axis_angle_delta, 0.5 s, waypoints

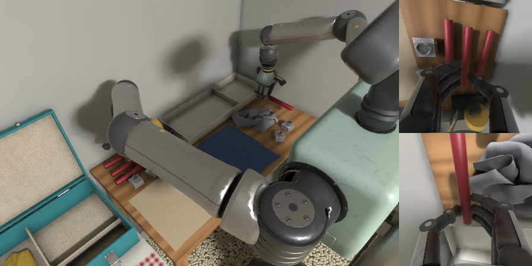R 570 -491 75, -1 -16 -99, 3 99 -16, 18, tips 0 -17 144, 23 18 146, 0 18 146, -23 19 146. L 723 179 84, 17 0 -98, 98 0 17, 9, tips 0 12 144, 23 -15 146, 0 -15 146, -23 -15 146. Base. Camera -5 495 886, 53 -50 -69, -70 -71 -3

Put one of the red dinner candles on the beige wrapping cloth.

right position: -0.6 1.3 2.0; rotation: 0.07 0.45 0.89 0.9; gripper: 0.3; thumb: 0.0 1.3 -0.5; index: 0.0 -0.7 -0.2; middle: 0.0 -0.7 -0.2; ring: 0.0 -0.8 -0.3
left position: -0.9 0.2 2.5; rotation: -0.24 -0.97 0.02 1.3; gripper: 1.2; thumb: 0.0 0.3 0.1; index: 0.0 0.0 0.0; middle: 0.0 0.0 0.0; ring: 0.0 0.0 0.0
base: 0.0 0.0 0.0
